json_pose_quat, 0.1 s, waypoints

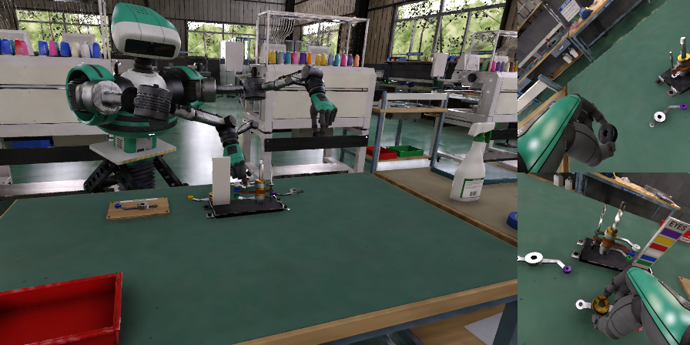R 482 81 30, 23 18 -96, 61 -79 -1, 14, tips 15 26 124, 15 65 125, 7 45 63, -10 42 56, -22 42 51. L 667 259 204, 0 0 -100, -81 59 0, 15, tips 14 -26 124, 16 -67 125, 7 -45 63, -10 -43 56, -22 -42 51. Base. Camera 1130 -818 428, -52 79 -31, 83 56 3
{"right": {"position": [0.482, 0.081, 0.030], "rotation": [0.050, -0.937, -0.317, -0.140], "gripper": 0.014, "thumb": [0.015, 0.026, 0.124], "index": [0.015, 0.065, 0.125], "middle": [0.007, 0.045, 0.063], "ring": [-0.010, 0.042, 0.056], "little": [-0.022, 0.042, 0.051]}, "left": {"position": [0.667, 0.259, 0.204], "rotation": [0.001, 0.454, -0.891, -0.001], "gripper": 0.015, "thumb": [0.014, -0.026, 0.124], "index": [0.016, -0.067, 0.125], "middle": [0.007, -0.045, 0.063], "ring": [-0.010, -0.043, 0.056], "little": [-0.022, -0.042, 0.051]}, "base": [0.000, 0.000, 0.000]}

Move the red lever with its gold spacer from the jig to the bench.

{"right": {"position": [0.482, 0.080, 0.014], "rotation": [0.051, -0.937, -0.317, -0.140], "gripper": 0.000, "thumb": [0.016, 0.041, 0.120], "index": [0.017, 0.050, 0.120], "middle": [0.007, 0.044, 0.064], "little": [-0.021, 0.041, 0.051]}, "left": {"position": [0.667, 0.260, 0.203], "rotation": [-0.001, 0.457, -0.889, -0.001], "gripper": 0.000, "thumb": [0.016, -0.040, 0.121], "index": [0.018, -0.053, 0.121], "little": [-0.021, -0.041, 0.051]}}
